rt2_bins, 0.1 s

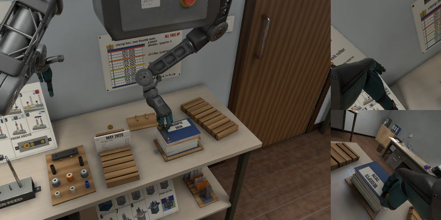R 88 -63 112, 0 1 -100, -94 -33 0, 19, tips 16 31 124, 23 64 125, 7 67 126, -10 40 65. L 284 346 295, 0 0 -100, -100 0 0, 96, tips 15 12 123, 21 -106 124, 4 -106 125, -13 -107 122. Base. Camera -777 295 915, 73 -31 -61, -39 -92 0

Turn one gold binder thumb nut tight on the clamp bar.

0 127 128 129 127 129 87 236 128 129 127 128 127 128 128 126 127 128 128 127 128 128 128 128 128 128 0 128 128 128 128 128 128 128 128 128 128 128 128 128 128 128
